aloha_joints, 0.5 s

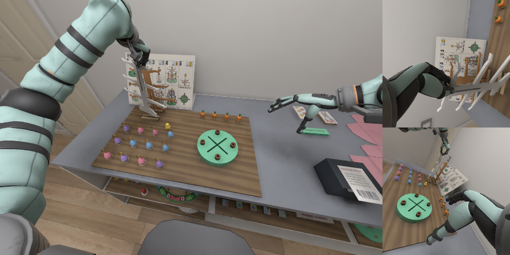R joints 52 82 -29 109 135 -67 7, 471 -223 232, -6 32 -94, 64 74 21, 81, tips 13 -10 103, 20 89 104, 6 90 105. L joints 81 60 -36 91 91 -117 42, 609 299 319, 15 50 -85, -93 37 5, 1, tips 13 -33 104, 20 -46 105, 5 -46 105. Torso joints 243. Base. Head 10 41. Camera 142 14 517, 66 13 -74, 16 -99 -2
[1.420, 1.042, -0.629, 1.584, 1.581, -2.035, 0.730, 0.01, 0.013, -0.033, 0.104, 0.020, -0.046, 0.105, 0.005, -0.046, 0.105, 0.909, 1.425, -0.506, 1.904, 2.350, -1.168, 0.123, 1.00, 0.013, -0.010, 0.103, 0.020, 0.089, 0.104, 0.006, 0.090, 0.105, 0.243, 0.000, 0.000, 0.000, 0.167, 0.709]

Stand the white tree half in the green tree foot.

[1.393, 1.096, -0.552, 1.813, 1.736, -1.994, 0.532, 0.00, 0.014, -0.048, 0.098, 0.018, -0.038, 0.102, 0.004, -0.040, 0.101, 0.910, 1.424, -0.507, 1.904, 2.350, -1.168, 0.123, 1.00, 0.013, -0.010, 0.103, 0.020, 0.089, 0.104, 0.005, 0.090, 0.105, 0.243, 0.000, 0.000, 0.000, 0.167, 0.708]
